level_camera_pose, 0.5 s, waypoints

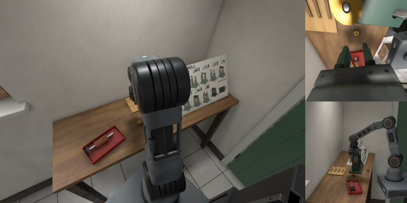R -67 514 483, 1 100 0, 69 -1 -72, 34. Base. Head -45 46. Camera 1443, 0 72 70, 100 0 0
R483628371501600500569499428034 B500500500 E500500

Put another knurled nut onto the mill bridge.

R480646368500600499599500511034
